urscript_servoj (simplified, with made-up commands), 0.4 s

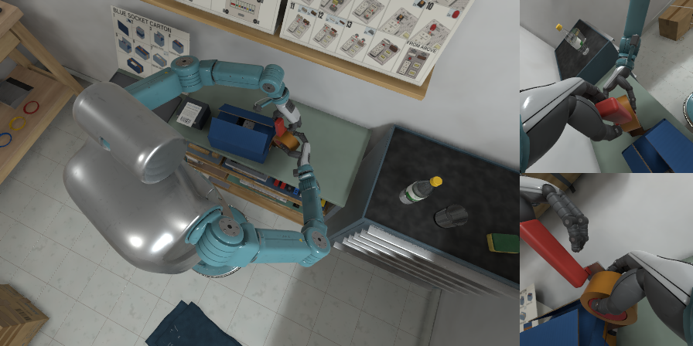R joints 44 41 -81 76 29 29 100, 491 -87 1034, -1 98 -21, 99 5 16, 48, tips 14 17 124, 20 79 125, 4 80 125. L joints 78 4 -74 70 74 -76 -8, 485 -59 1137, -6 22 -97, -32 92 23, 44, tips 16 -17 124, 21 -77 126, 5 -76 125. Torso joints 477. Base. Camera 45 -369 2072, 24 24 -94, 69 -73 -1
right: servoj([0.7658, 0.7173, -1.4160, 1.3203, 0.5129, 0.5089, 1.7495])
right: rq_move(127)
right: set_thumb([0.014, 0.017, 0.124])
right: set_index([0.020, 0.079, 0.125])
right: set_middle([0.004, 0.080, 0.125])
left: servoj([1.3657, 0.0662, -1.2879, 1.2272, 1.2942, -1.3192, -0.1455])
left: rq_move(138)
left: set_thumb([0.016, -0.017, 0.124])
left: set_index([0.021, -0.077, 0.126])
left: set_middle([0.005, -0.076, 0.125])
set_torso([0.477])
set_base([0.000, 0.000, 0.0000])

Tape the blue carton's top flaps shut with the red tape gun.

right: servoj([0.7652, 0.7188, -1.4145, 1.3238, 0.5138, 0.5080, 1.7484])
right: rq_move(167)
right: set_thumb([0.017, 0.046, 0.117])
right: set_index([0.020, 0.060, 0.122])
right: set_middle([0.004, 0.069, 0.123])
left: servoj([1.3366, 0.1284, -1.2878, 1.3618, 1.2550, -1.2572, -0.1851])
left: set_thumb([0.015, -0.017, 0.124])
set_base([0.000, 0.000, -0.0001])
